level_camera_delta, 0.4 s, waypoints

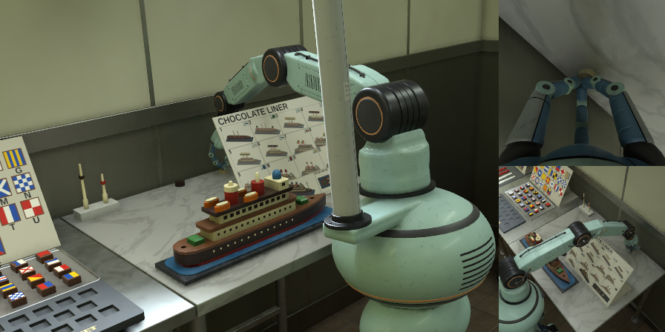R -123 584 1890, -16 93 34, -59 19 -78, 4, tips 0 -11 146, 7 4 145, -10 5 147. Base. Camera 1430, -2 30 95, 100 6 0

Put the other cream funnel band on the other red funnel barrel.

R521502451491500496506t500500500i509505504m500500500 B500500500
